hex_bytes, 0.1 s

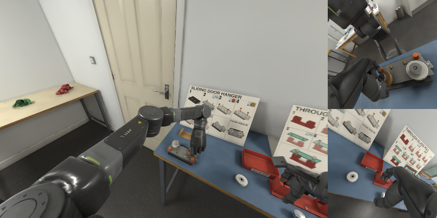R 406 440 172, -1 100 0, 68 0 73, 59, tips 15 10 124, 23 84 125, 6 84 125, -10 40 67, -22 39 60. L 150 533 397, -1 100 0, 28 0 96, 16, tips 17 -25 106, 17 -69 108, 6 -44 74, -9 -40 65, -21 -39 59. Base. Camera 577, -1 54 84, 100 1 0

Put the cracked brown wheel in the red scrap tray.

80080080080080080060C8008008008008008008008008008008008008008008008068018028017F7802D69800800800800800800800800800800800800800800800800800800
